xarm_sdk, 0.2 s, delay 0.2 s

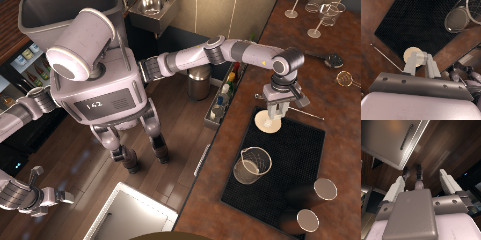R 476 -251 1138, 0 0 -100, 0 -100 0, 94. L 470 577 1294, 26 8 -96, -18 -98 -13, 26. Camera 714 173 1924, -46 12 -88, 32 95 -4
right.set_servo_cartesian([476.3, -251.0, 1138.2, 180.0, 0.0, 0.0])
right.set_gripper_position(850)
left.set_servo_cartesian([470.2, 577.2, 1294.2, -172.4, -13.8, -12.1])
left.set_gripper_position(235)

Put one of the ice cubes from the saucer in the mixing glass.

right.set_servo_cartesian([476.6, -251.1, 1138.0, 180.0, 0.0, 0.0])
left.set_servo_cartesian([529.6, 509.1, 1318.1, -175.0, -22.1, 3.7])
left.set_gripper_position(150)
